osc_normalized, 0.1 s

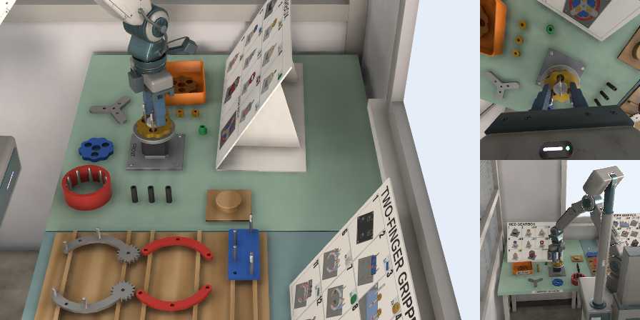R 435 331 97, 1 0 -100, 51 -86 1, 39. Base. Camera 631 -1023 1104, -1 77 -64, 100 1 0

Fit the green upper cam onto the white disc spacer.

[0.000, 0.000, 0.072, 0.000, 0.000, 0.000, 0.29, 0.000, 0.000, 0.000]
